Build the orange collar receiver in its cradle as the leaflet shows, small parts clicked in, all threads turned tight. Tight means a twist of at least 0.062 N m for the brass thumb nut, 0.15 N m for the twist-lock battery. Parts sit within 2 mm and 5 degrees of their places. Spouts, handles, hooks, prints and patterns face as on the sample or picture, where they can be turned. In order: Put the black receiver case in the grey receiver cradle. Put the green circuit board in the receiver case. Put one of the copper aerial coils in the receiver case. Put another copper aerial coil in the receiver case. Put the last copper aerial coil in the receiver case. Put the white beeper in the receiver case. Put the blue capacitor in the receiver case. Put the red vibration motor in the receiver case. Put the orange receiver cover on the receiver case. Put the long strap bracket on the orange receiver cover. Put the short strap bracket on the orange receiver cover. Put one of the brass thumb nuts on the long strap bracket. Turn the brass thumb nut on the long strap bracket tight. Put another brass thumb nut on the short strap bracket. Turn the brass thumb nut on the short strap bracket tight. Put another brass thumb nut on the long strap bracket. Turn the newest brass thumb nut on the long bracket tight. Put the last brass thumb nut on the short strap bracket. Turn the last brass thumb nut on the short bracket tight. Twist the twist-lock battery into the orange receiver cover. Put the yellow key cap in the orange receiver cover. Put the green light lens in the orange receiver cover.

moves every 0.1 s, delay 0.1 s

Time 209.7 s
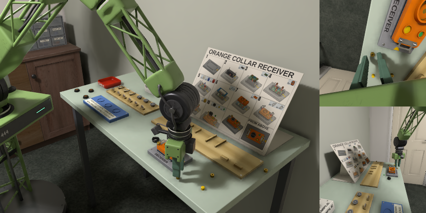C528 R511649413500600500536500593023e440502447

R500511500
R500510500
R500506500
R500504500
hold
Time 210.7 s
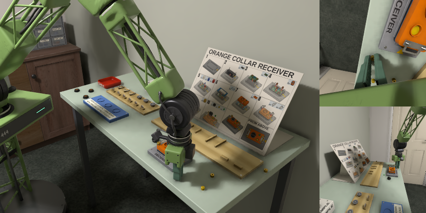C528 R511654413500600500536500593010e442504446

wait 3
R500497500
R500494500
R500488500
R500481500500498500500
R500472503500489500500
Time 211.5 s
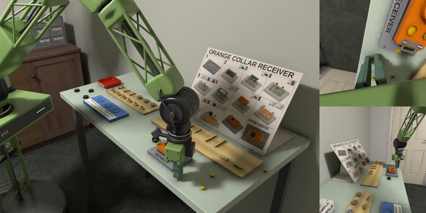C528 R511652413500600500536500593010e441503447

R500468506500479500500
R501474508500470500500
R502485509500464500500
R503495510500460500500
R502498510500460500500
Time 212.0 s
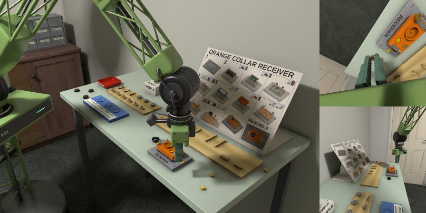C528 R511639416500600500494500600010e435495451

R501499510500460500500
R501500510500460500500
R501500510500459500500
R502501510500459500500
R502500511500460500500
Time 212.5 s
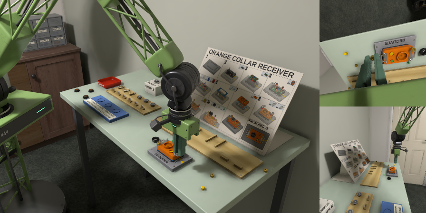C528 R512638422500600500427500569010e436494455

R502500511500460500500
R501500510500460500500
R501500510500459500500
R501500510500459500500
R502500510500460500500
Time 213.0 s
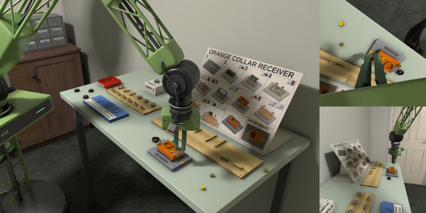C528 R513638427500600500400500500010e436494458

R502500510500460500500
R502501510500460500500
R501503510500460500500
R501504509500462500500
R501506507500472500500
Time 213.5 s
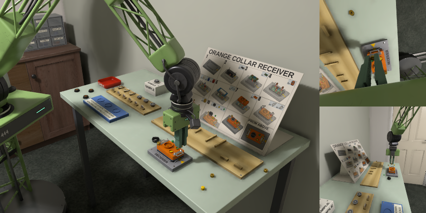C528 R514639433500600500427500431010e437493461

R501508505500483500500
R500506503500491500500
R500503501
hold
hold
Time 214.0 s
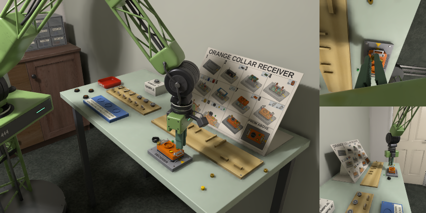C528 R514641435500600500451500413010e439494462

hold
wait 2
R500504500
R500507500
R500507500
R500504500
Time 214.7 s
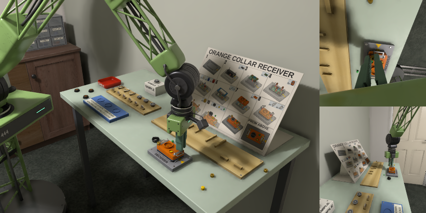C528 R514643435500600500451500413010e440495462

hold
hold
R500501500501517500500
R500501500501533500500
R500501500500539500500
